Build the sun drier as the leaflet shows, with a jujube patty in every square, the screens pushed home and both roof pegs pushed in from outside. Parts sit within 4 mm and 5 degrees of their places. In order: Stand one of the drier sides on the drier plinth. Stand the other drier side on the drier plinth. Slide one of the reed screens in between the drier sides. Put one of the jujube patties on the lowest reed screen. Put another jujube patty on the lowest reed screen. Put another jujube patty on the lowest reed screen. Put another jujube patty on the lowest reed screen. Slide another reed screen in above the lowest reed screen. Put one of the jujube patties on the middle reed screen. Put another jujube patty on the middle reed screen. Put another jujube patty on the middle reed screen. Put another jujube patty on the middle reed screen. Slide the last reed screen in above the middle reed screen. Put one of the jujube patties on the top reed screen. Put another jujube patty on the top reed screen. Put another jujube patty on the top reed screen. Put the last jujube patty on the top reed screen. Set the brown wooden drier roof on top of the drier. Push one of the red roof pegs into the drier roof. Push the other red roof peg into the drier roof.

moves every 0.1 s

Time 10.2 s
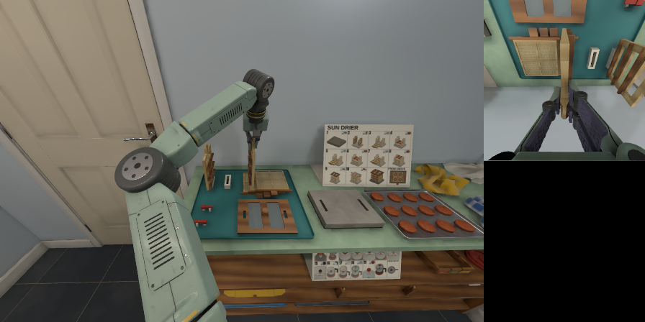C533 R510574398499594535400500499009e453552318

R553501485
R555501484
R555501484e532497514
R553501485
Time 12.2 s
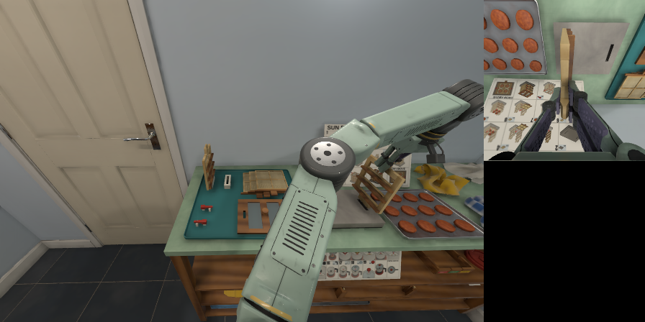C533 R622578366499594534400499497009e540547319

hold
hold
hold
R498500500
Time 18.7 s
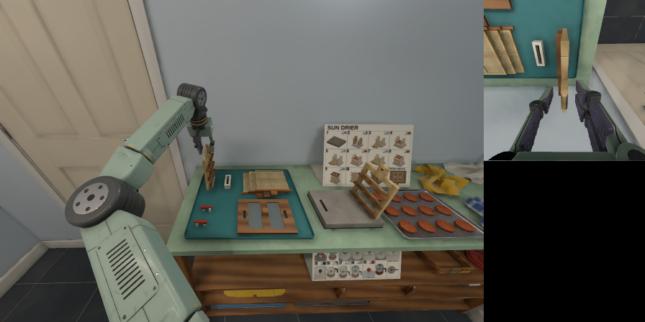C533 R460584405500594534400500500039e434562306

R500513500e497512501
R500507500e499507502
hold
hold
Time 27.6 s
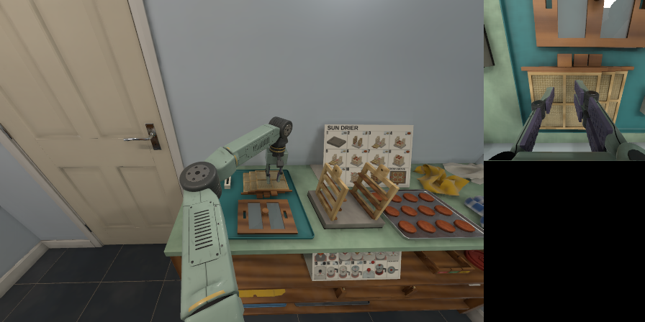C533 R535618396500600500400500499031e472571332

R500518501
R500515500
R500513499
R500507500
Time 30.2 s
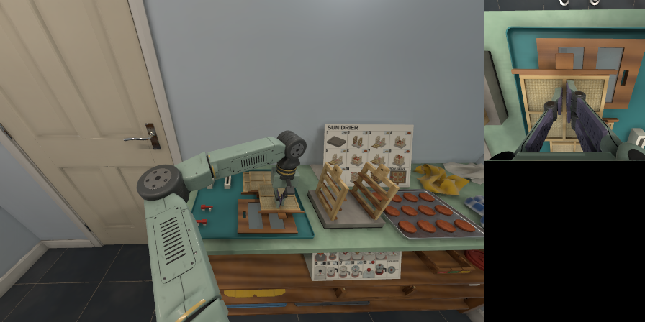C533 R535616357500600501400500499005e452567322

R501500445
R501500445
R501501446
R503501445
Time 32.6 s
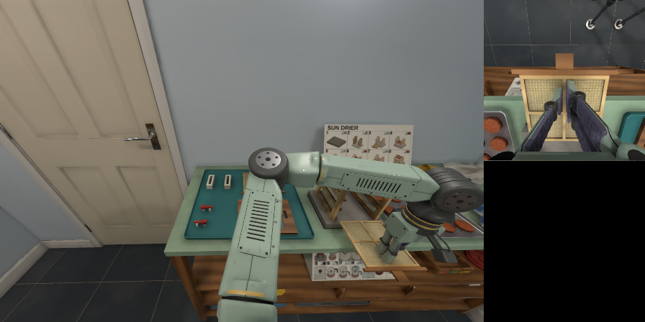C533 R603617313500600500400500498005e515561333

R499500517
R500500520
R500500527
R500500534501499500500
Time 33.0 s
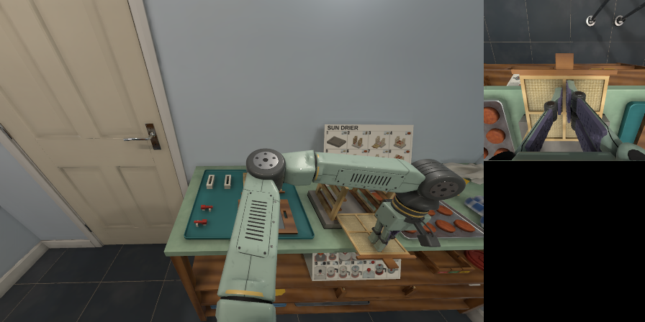C533 R603617322500600500400500498005e513562333

R500500540
R499500543
R499500542500500500500
R499500539
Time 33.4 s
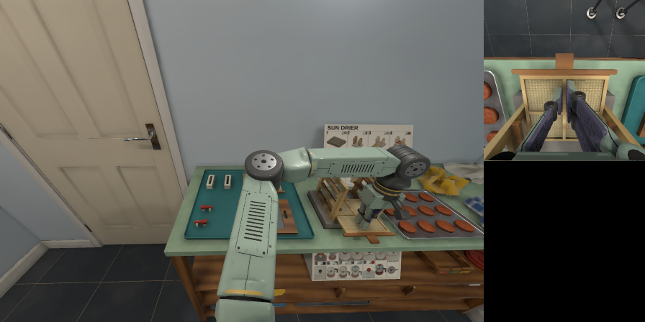C533 R603617340500600500400500497005e513563334

R500501533
R500502527
R500501519
R500501513
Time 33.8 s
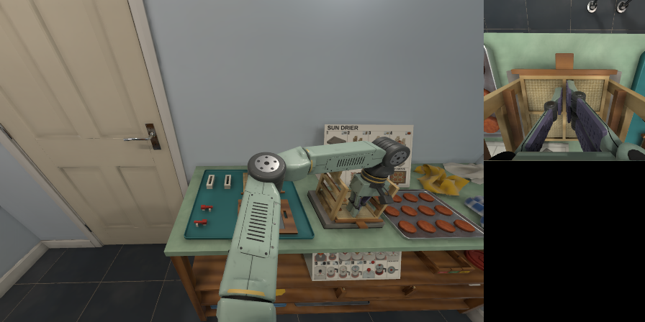C533 R602618352500600500400500497005e514564334

R500500508
R500500505
R500500502
hold
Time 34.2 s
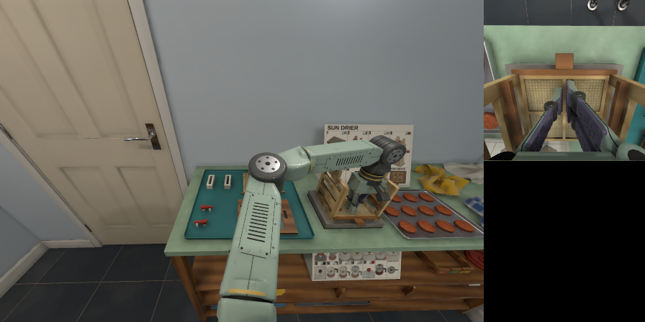C533 R602618355500600500400500497005e515565334

hold
R500500500500500500540
R500499500500500500540
R500498500500500500540
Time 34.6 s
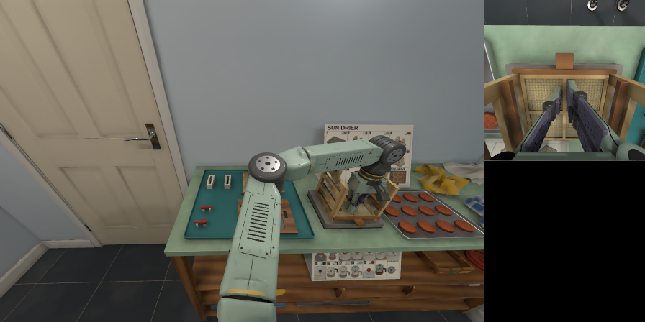C533 R602618355500600500400500497012e515565334

R500498500500500500540
R500498500500500500540
R500497500500500500533
R500490500
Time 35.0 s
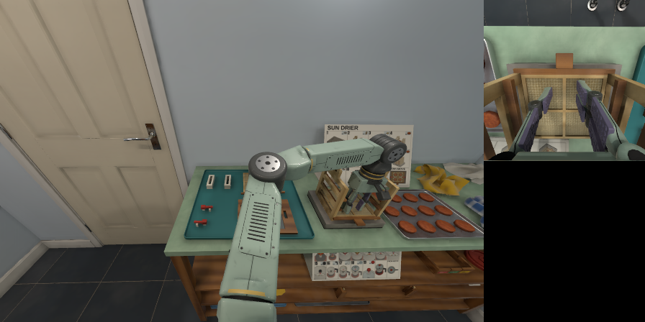C533 R602617355500600500400500497047e515564334

R500480500
R500466500
R500456500
R500450500
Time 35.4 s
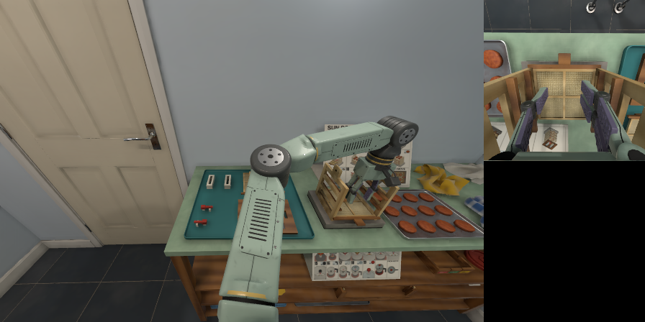C533 R602603355500600500400500497057e516558332

R500450500
R500450500
R500451500
R500458500
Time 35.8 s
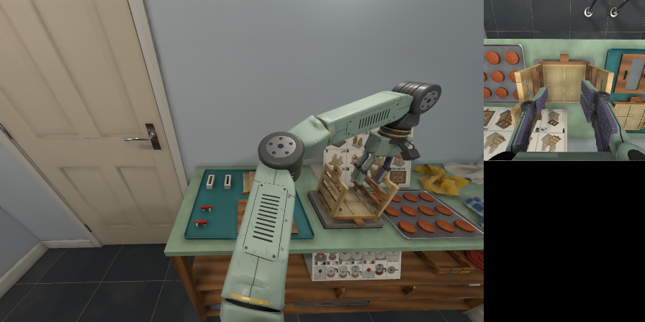C533 R602579355500600500400500497057e520548327

R501468500
R500482500
hold
hold
hold
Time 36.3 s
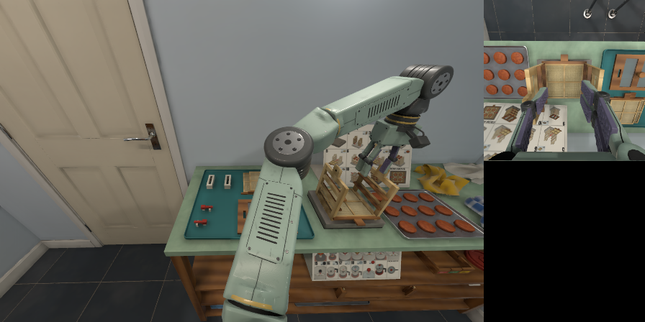C533 R602573355500600500400500497057e523544325

hold
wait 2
B499498500
B499495500
B499492500
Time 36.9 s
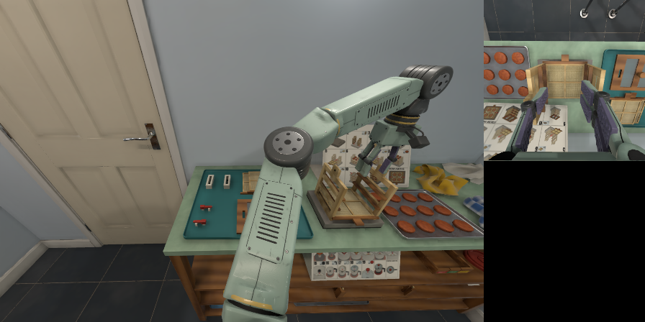C533 R602573355500600500400500497057e523544325

B499490500
B499488500
B499485500
B499482500
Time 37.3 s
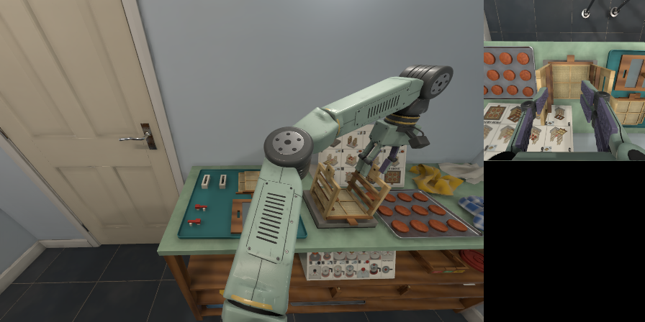C533 R602573355500600500400500497057e522544325

B499480500
B498478500
B498476500
B498474500
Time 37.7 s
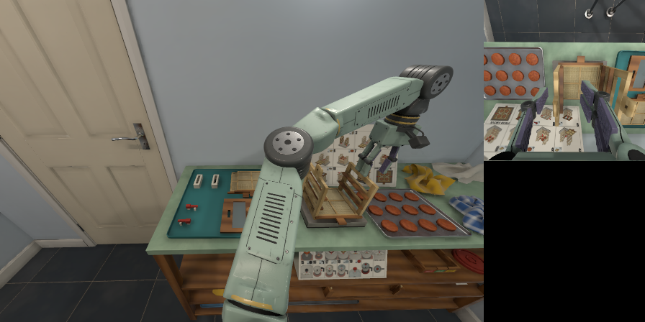C533 R602573355500600500400500497057e522544325

B498472500
B497469501
B497467501
B497466500
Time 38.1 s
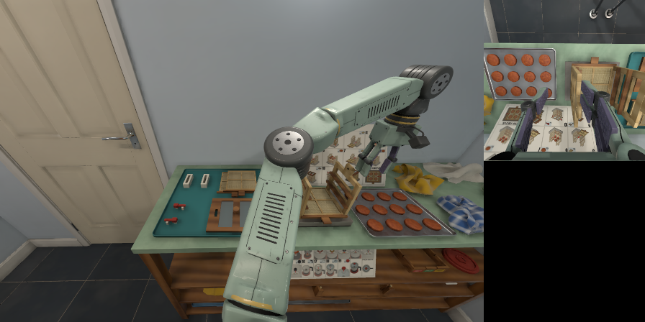C533 R602573355500600500400500497057e521544325

B497465500
B497463500
B497461500
B497459500
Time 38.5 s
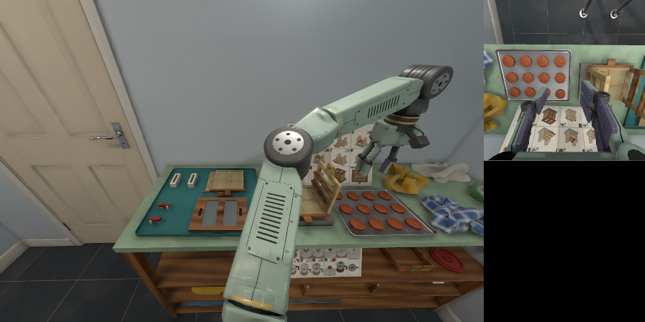C533 R602573355500600500400500497057e523544325

B497459500
B497458501
B496456501
B496456500
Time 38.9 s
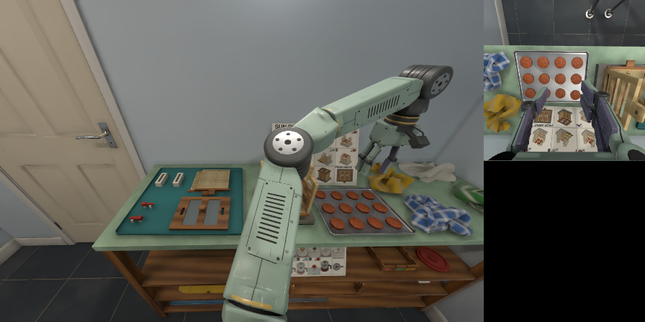C533 R602573355500600500400500497057e521544325

B496456500
B496454500
B496453500
B497454500
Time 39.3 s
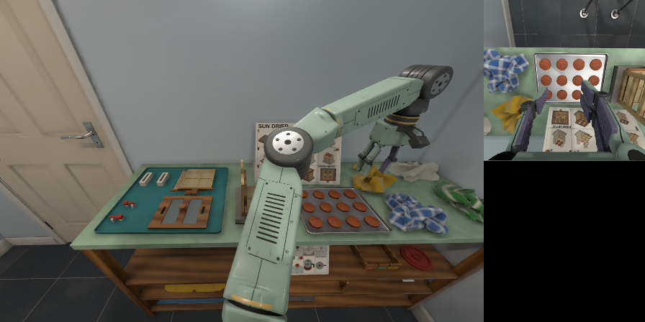C533 R602573355500600500400500497057e520544325

B497454501
B496454501
B496453500
B496453500
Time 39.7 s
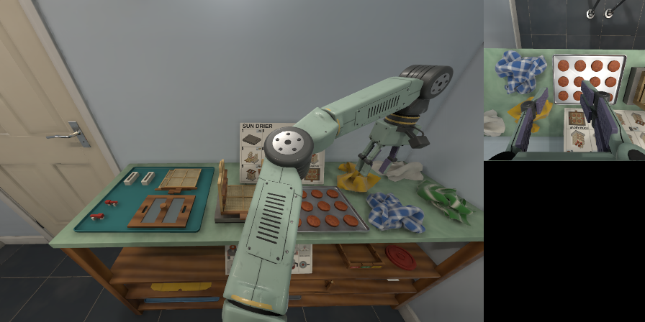C533 R602573355500600500400500497057e520544325

B496454500
B496456500
B497457500
B497456501
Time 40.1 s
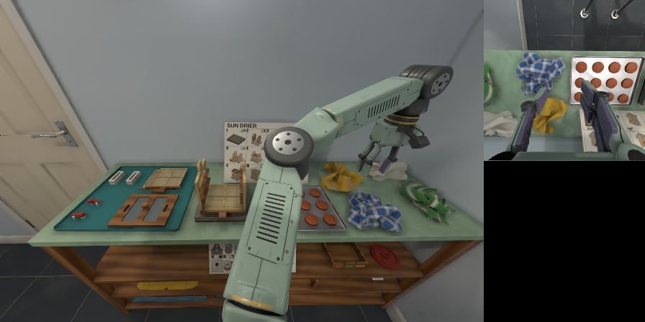C533 R602573355500600500400500497057e521544325

B497458501
B496459500
B496460500
B497462500
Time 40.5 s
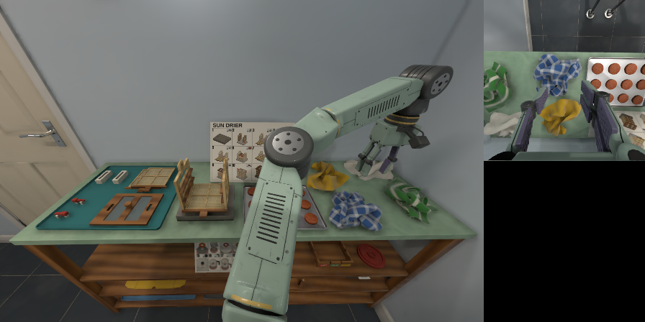C533 R602573355500600500400500497057e521544325

B497463500
B497465500
B497466501
B498468501
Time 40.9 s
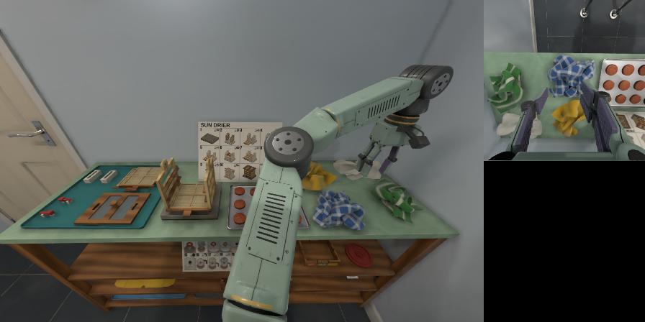C533 R602573355500600500400500497057e521544325

B498470500
B498472500
B498475500
B498477500
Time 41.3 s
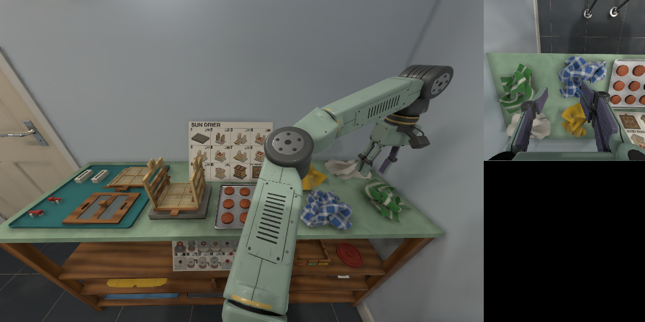C533 R602573355500600500400500497057e522544325

B498478500
B498481500
B499484500
B499486500
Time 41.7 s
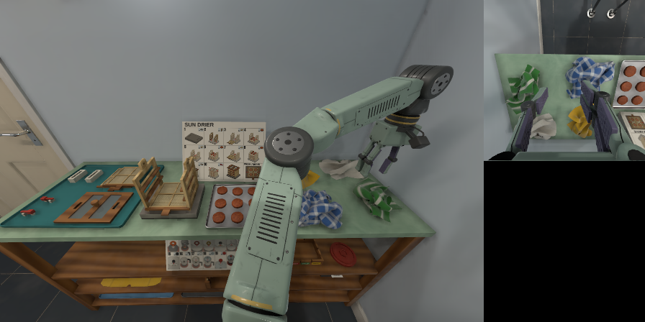C533 R602573355500600500400500497057e523544325

B499488500
B499491500
B499494500
B500496500
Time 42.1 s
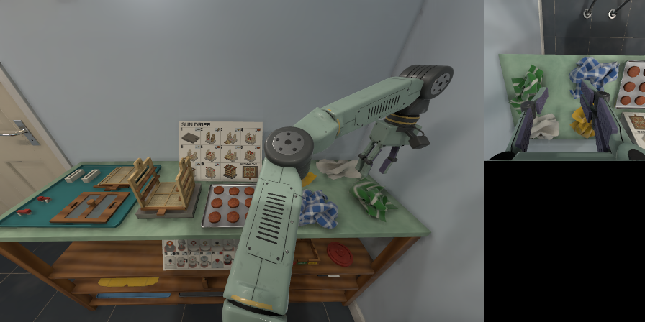C533 R602573355500600500400500497057e523544325

hold
hold
hold
hold
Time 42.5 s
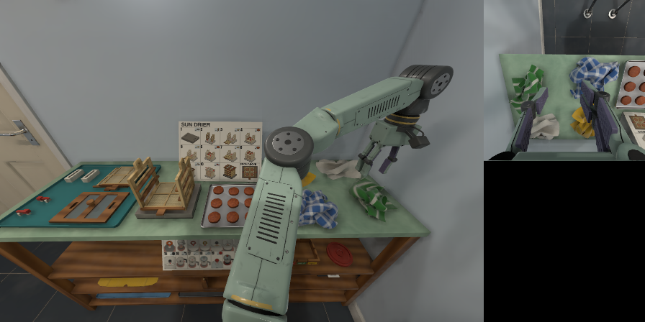C533 R602573355500600500400500497057e523544325

hold
R485506500
R469512500
R457516500
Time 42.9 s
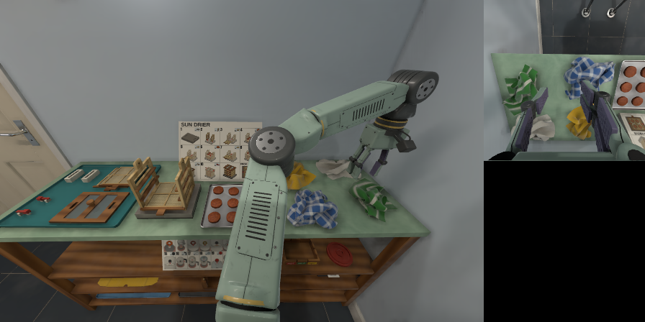C533 R594576355500600501400500497057e515545327

R452518499
R450519499
R448519499500500500500
R448519499501500500500
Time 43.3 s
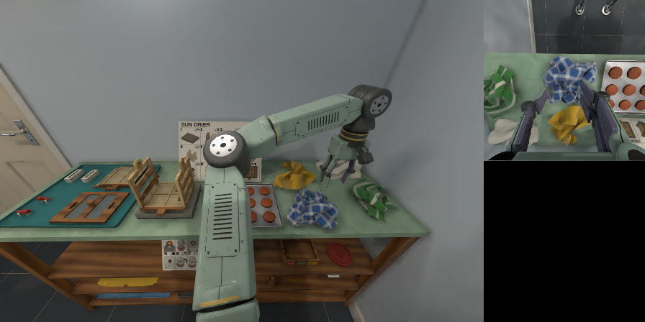C533 R572585354501600502400501497057e491548330

R450519500501500501500
R449519500501500501500
R449520499501500501500
R449519499501500500500
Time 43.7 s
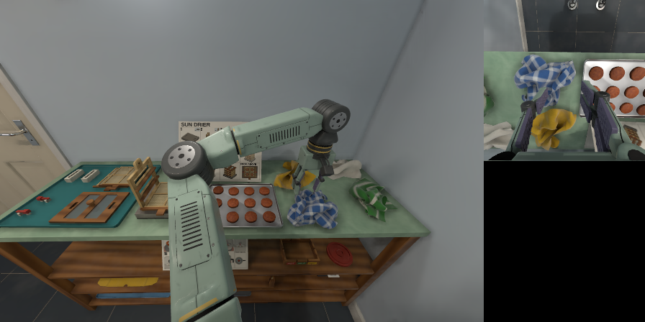C533 R550593354500600504400500497057e469553327

R449519500501501500500
R450519500501501501500
R449519499502500501500e456504474
R450519499e457497468
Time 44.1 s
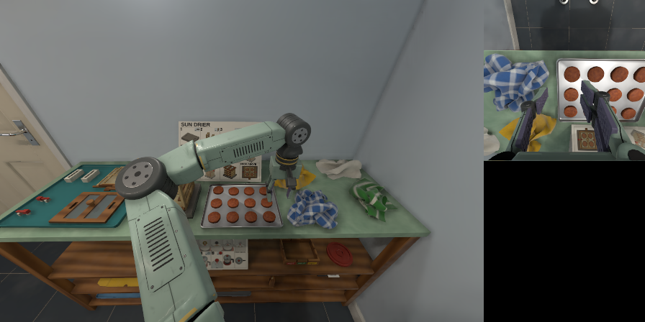C533 R528601353500600507400500498057e448558318

R449519499502500501500
R450519500
R449519500501500500500
R449519499502500500500
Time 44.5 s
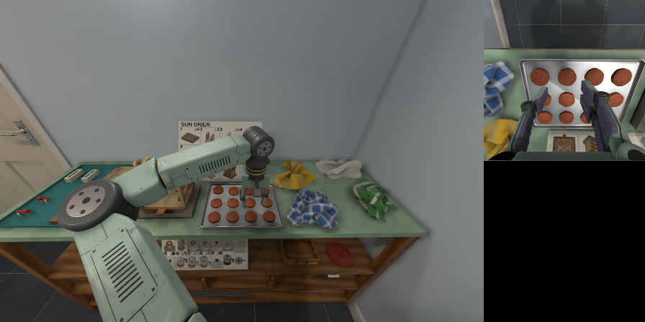C533 R506609353500600510400500498057e431562304

R451519499
R458516499501500501500
R468512500501500501500
R482507500
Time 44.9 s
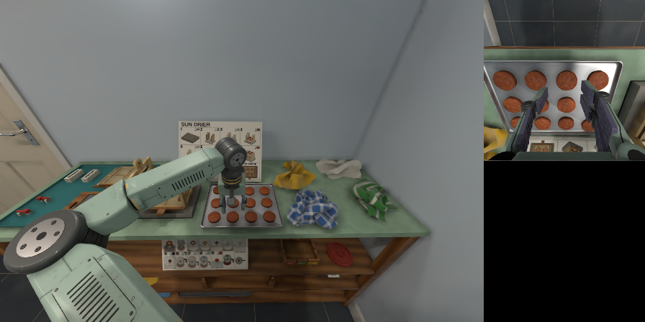C533 R490616353500599512400500499057e421569290

hold
R500500500500500500500
hold
R500502500
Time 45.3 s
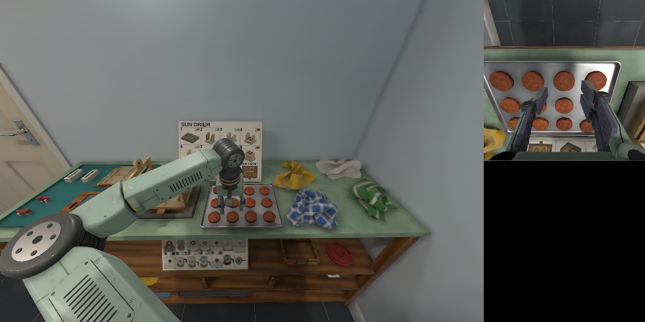C533 R489616353500599512400500499057e420569289

R500513501
R501525501
R501526500
R501520499
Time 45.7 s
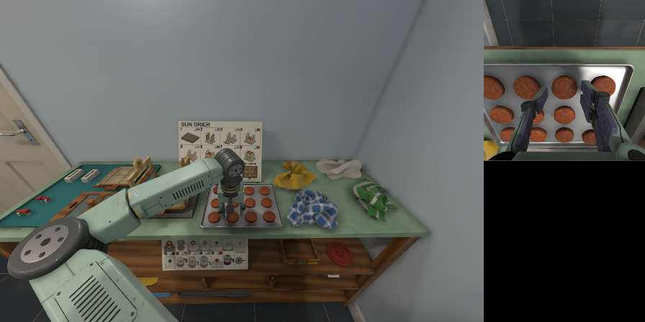C533 R490625353500599512400500499057e420573289

R500511499
R500503500
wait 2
R500500500500500500488
hold
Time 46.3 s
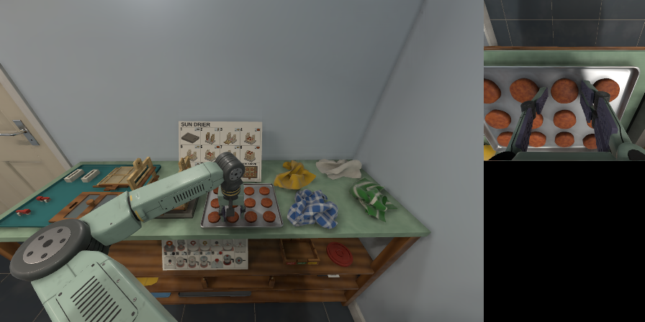C533 R490627353500599512400500499057e419575289

hold
hold
hold
hold
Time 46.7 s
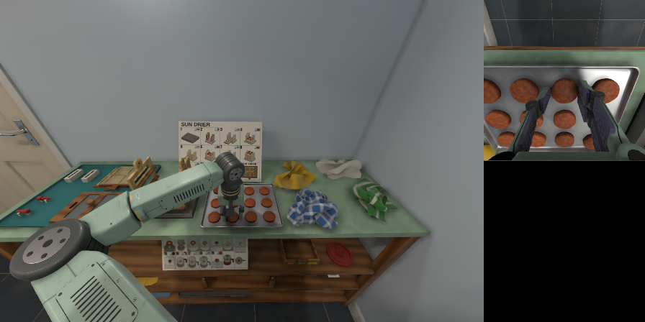C533 R490627353500599512400500499047e419575289

R500493500500498500497
R500481500500496500500
R495470502500491500500
R487464506500486500500
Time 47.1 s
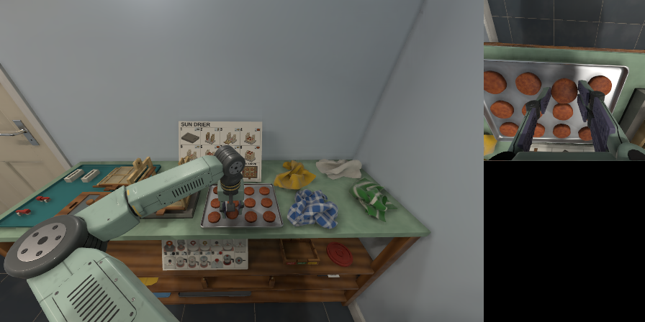C533 R489620353499599512400500491047e420570289

R480463508500483500500
R476465509500481500500
R474465510500481500500
R473465511500481500500
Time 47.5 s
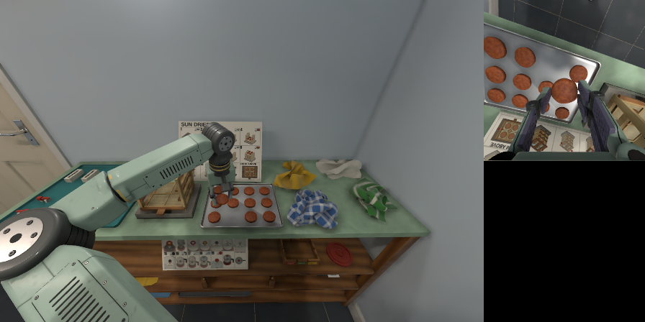C533 R479604357496599511406500465047e420562286

R474465511500481501500
R474465511500481501500
R475466511500482500500
R474466511500481500500
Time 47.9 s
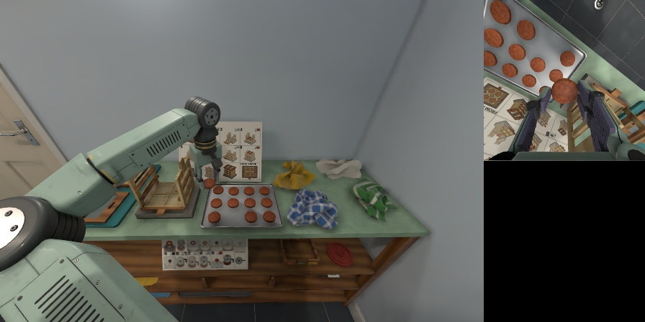C533 R468589362493599510420500440047e422553285

R473465511500481501500
R474466511501482501500
R471468512501481501500
R468473513500481500500
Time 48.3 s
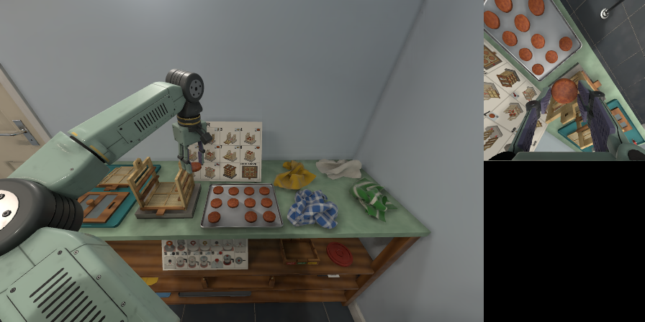C533 R456574366490599507440500420047e426545285

R464479515500481500500
R461489516500482501500
R460499517501482501500
R460509517501481501500
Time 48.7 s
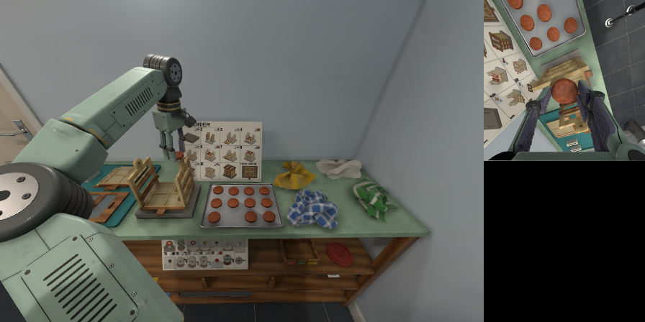C533 R442568372489599504461500408047e429542288

R461516516500481501500
R463522515500481501500
R465526515501483501500
R465529515501484501500
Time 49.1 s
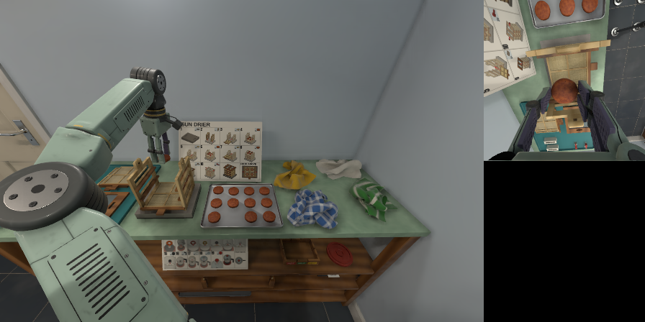C533 R423577380488599501491500400047e431546294

R471533512500489501500
R479539509500495501500
R489545506
R495551503
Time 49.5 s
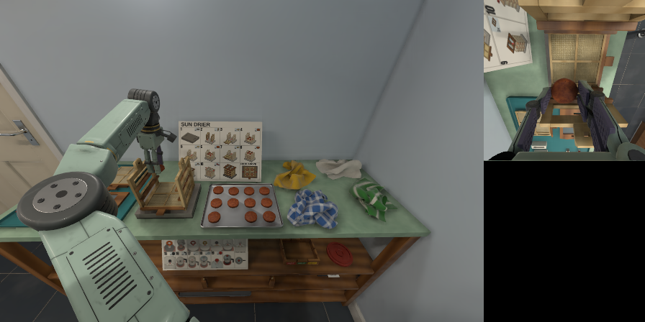C533 R414593383488599499502500400047e429554297

R499551501
R500545500
R501535500
R500523499
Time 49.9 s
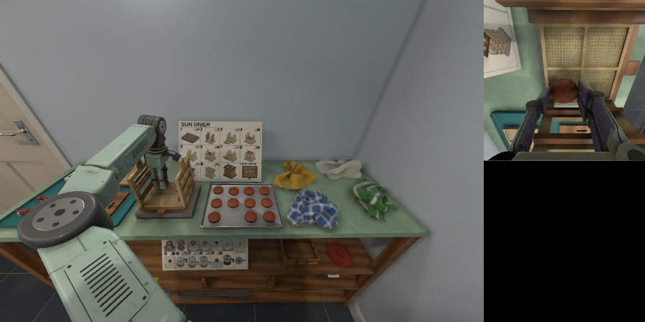C533 R414612384488599500502500400047e425563294

R500513499
R500505500
hold
hold
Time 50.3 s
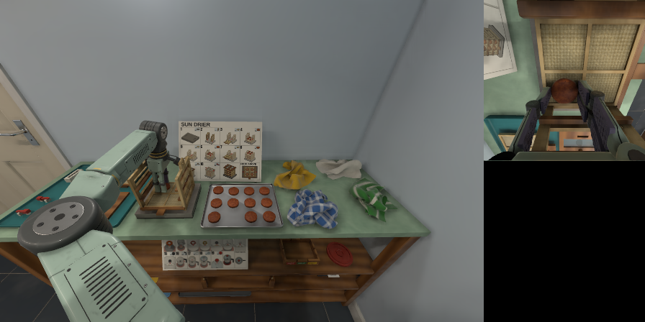C533 R414616384488599500502500400047e424565294

hold
R500500500500500500510
hold
hold
hold
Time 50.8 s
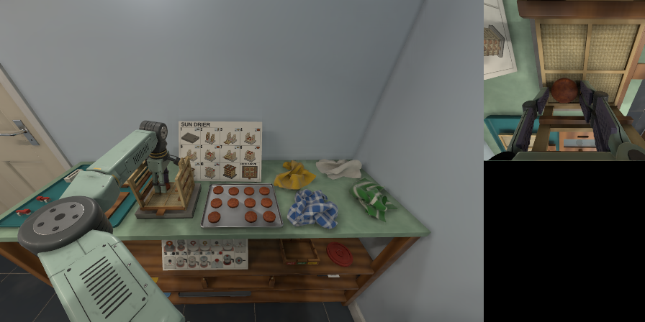C533 R414616384488599500502500400057e424565294

hold
hold
R500493500
R500481500
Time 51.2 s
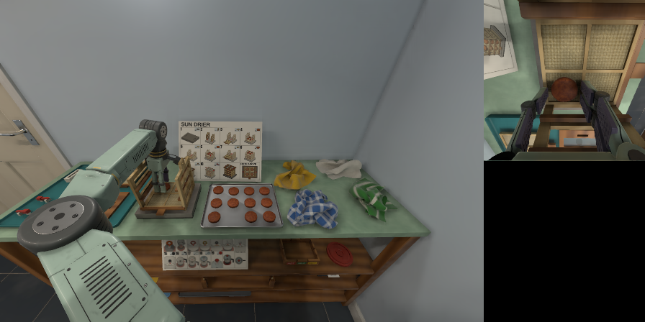C533 R414613384488599500502500400057e424564294

R500466500
R500455500
R500449500
R501447500
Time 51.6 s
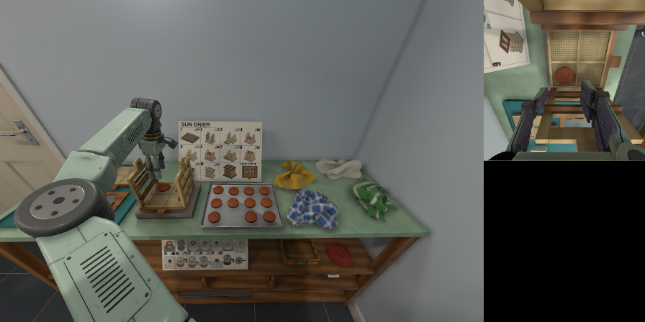C533 R414594384488599500502500400057e428556296

R509452498
R523461495
R535466492
R542469491
